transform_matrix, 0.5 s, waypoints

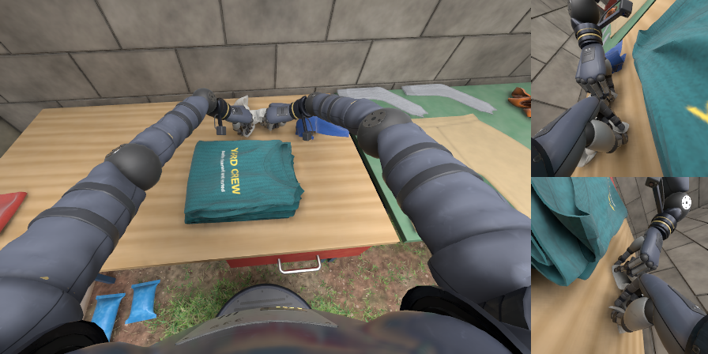R 752 -82 817, 47 17 -86, 3 98 20, 1, tips 14 35 124, 16 58 126, 6 43 74, -10 40 66, -21 39 59. L 727 24 817, 22 -1 -98, -26 96 -7, 0, tips 14 -35 125, 16 -56 126, 6 -44 74, -10 -40 66, -22 -39 60. Base. Head -5 55. Camera 121 -6 1371, 57 -5 -82, -9 -100 0
right matrix: -0.880 0.027 0.475 0.752 0.120 0.979 0.167 -0.082 -0.460 0.204 -0.864 0.817; gripper: 0.001; thumb: 0.014 0.035 0.124; index: 0.016 0.058 0.126; middle: 0.006 0.043 0.074; ring: -0.010 0.040 0.066; little: -0.021 0.039 0.059
left matrix: -0.939 -0.262 0.221 0.727 -0.270 0.963 -0.008 0.024 -0.210 -0.067 -0.975 0.817; gripper: 0.000; thumb: 0.014 -0.035 0.125; index: 0.016 -0.056 0.126; middle: 0.006 -0.044 0.074; ring: -0.010 -0.040 0.066; little: -0.022 -0.039 0.060
base: 0.000 0.000 0.000
head: -0.088 0.960

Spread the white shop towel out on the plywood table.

right matrix: -0.881 0.027 0.473 0.753 0.120 0.978 0.169 -0.082 -0.458 0.205 -0.865 0.816; gripper: 0.000; thumb: 0.015 0.044 0.124; index: 0.017 0.048 0.125
left matrix: -0.940 -0.262 0.220 0.729 -0.271 0.963 -0.010 0.019 -0.209 -0.069 -0.975 0.815; thumb: 0.015 -0.046 0.124; index: 0.017 -0.048 0.124; ring: -0.010 -0.041 0.066
head: -0.085 0.960
